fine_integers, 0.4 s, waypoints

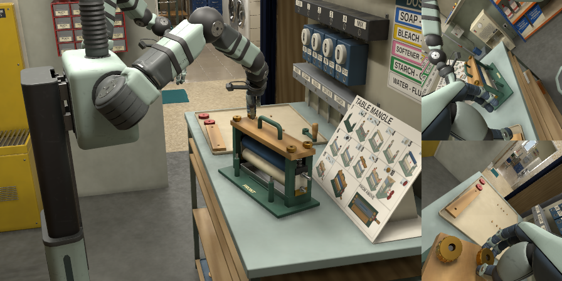R 540 90 1058, 0 0 -100, 38 93 0, 17, tips 10 23 104, 20 52 105, 3 51 104, -9 36 47. L 351 321 1143, 2 0 -100, -25 97 -1, 37, tips 13 -14 104, 20 -64 105, 5 -64 105, -9 -34 55. Base. Camera -105 -1349 1605, 30 88 -38, 94 -34 -3
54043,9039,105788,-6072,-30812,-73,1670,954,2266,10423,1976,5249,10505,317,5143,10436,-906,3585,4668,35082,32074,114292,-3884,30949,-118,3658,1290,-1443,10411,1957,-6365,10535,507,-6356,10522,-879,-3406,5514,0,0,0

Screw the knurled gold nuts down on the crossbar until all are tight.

54097,9035,105930,-7417,-30549,-184,130,1962,5772,8722,1688,3494,9788,416,3600,9619,-909,3588,4660,35075,32098,114300,-3884,30946,-116,3643,1264,-1406,10428,1958,-6405,10543,509,-6397,10527,-878,-3397,5459,1,0,1
